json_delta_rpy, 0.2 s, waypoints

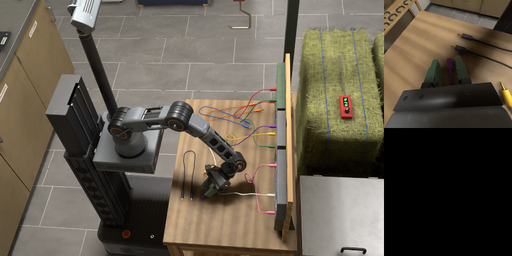R 439 -190 45, -69 -52 -51, -61 80 0, 32. Base. Camera 699 -1162 1812, -17 59 -79, 98 14 -10

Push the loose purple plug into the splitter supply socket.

{"arm": {"position": {"x": -9.2, "y": -6.6, "z": -16.4}, "rotation": {"roll": 0.2, "pitch": -0.1, "yaw": 0.1}}}
